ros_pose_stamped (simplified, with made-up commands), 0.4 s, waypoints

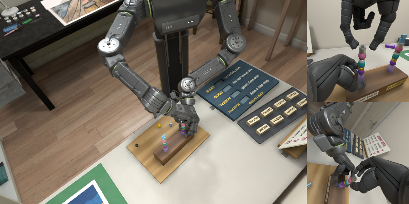R 609 -150 173, 0 1 -100, 11 99 0, 22, tips 13 22 105, 20 57 105, 5 57 105, -9 34 55, -18 33 50. L 608 -145 81, 36 -57 -74, -88 -48 -5, 26, tips 12 -20 104, 20 -59 105, 5 -58 105, -8 -34 55, -18 -33 50. Base. Camera 1081 -286 906, -64 5 -77, 23 97 -13
right_pose: {position: {x: 0.6093, y: -0.1504, z: 0.1733}, orientation: {x: -0.053, y: -0.999, z: -0.003, w: 0.001}}
right_gripper: {position: 0.0220}
right_thumb: {thumb_x: 0.0127, thumb_y: 0.0219, thumb_z: 0.1046}
right_index: {index_x: 0.0202, index_y: 0.0565, index_z: 0.1051}
right_middle: {middle_x: 0.0055, middle_y: 0.0565, middle_z: 0.1050}
right_ring: {ring_x: -0.0087, ring_y: 0.0338, ring_z: 0.0553}
right_little: {little_x: -0.0182, little_y: 0.0332, little_z: 0.0504}
left_pose: {position: {x: 0.6076, y: -0.1453, z: 0.0809}, orientation: {x: 0.798, y: -0.484, z: 0.322, w: 0.161}}
left_gripper: {position: 0.0260}
left_thumb: {thumb_x: 0.0125, thumb_y: -0.0198, thumb_z: 0.1043}
left_index: {index_x: 0.0198, index_y: -0.0587, index_z: 0.1051}
left_middle: {middle_x: 0.0048, middle_y: -0.0582, middle_z: 0.1049}
left_ring: {ring_x: -0.0084, ring_y: -0.0339, ring_z: 0.0555}
left_little: {little_x: -0.0176, little_y: -0.0330, little_z: 0.0498}
base: {forward: 0.0000, left: 0.0000, turn_left: 0.000}

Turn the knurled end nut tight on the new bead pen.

right_pose: {position: {x: 0.6094, y: -0.1496, z: 0.1660}, orientation: {x: -0.053, y: -0.999, z: -0.002, w: 0.001}}
right_gripper: {position: 0.0222}
right_thumb: {thumb_x: 0.0127, thumb_y: 0.0217, thumb_z: 0.1047}
right_index: {index_x: 0.0201, index_y: 0.0566, index_z: 0.1051}
right_middle: {middle_x: 0.0055, middle_y: 0.0566, middle_z: 0.1050}
right_ring: {ring_x: -0.0088, ring_y: 0.0339, ring_z: 0.0556}
right_little: {little_x: -0.0180, little_y: 0.0332, little_z: 0.0505}
left_pose: {position: {x: 0.6077, y: -0.1453, z: 0.0808}, orientation: {x: 0.798, y: -0.484, z: 0.322, w: 0.161}}
left_gripper: {position: 0.0259}
left_thumb: {thumb_x: 0.0126, thumb_y: -0.0194, thumb_z: 0.1044}
left_index: {index_x: 0.0191, index_y: -0.0587, index_z: 0.1052}
left_middle: {middle_x: 0.0047, middle_y: -0.0578, middle_z: 0.1048}
left_ring: {ring_x: -0.0084, ring_y: -0.0340, ring_z: 0.0556}
left_little: {little_x: -0.0173, little_y: -0.0330, little_z: 0.0498}
